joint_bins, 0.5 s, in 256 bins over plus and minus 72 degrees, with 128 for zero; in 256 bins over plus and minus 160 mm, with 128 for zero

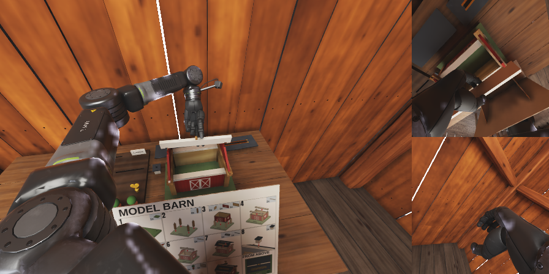R joints 79 93 -38 122 -94 61 -155, 409 -369 1291, 49 9 -86, 85 15 50, 40, tips 15 20 124, 21 74 125, 4 74 125, -12 75 122, -27 77 109. L joints 86 56 -85 71 121 -110 63, 400 307 1059, -71 -66 -25, -18 -17 97, 31, tips 17 -46 122, 22 -93 128, 2 -91 127, -10 -40 66, -22 -39 60. Torso joints 339. Base. Head 35 42. Camera 66 48 1438, 60 43 -67, 57 -82 -1

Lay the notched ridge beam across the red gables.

128 128 128 128 128 128 128 106 128 128 128 128 128 128 128 128 128 128 128 128 128 128 128 126 128 128 126 129 129 127 43 128 128 128 128 128 128 128 128 128 128 128 128 128 128 128 128 128 128 128 128 128
